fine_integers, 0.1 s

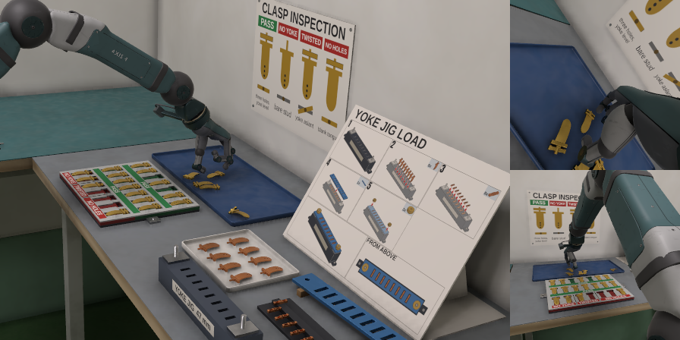R 343 -613 21, -13 -4 -99, 56 -83 -4, 33, tips 16 15 112, 15 81 114, 6 43 74. Base. Camera -1359 -509 672, 93 -11 -35, -10 -99 6
34346,-61308,2141,-29925,-9265,2090,3262,1599,1462,11188,1527,8130,11396,641,4319,7379,0,0,0

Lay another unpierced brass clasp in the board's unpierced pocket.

34757,-61841,1498,-30212,-9986,2404,3089,1539,1543,10854,1539,7884,11005,641,4370,7412,-3,-1,0
